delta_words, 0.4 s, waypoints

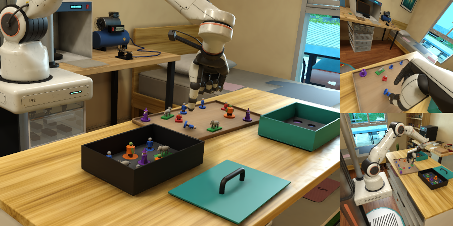R 94 368 1269, -16 99 3, 20 0 98, 17, tips 21 39 176, 23 93 178, 7 62 106, -14 57 94, -30 56 85. Base. Camera 1314, 2 31 95, 100 -6 0

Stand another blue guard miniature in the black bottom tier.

R down 6 away 6 tipaway 0t500500501i501500500m498500500l500500500 B500500500
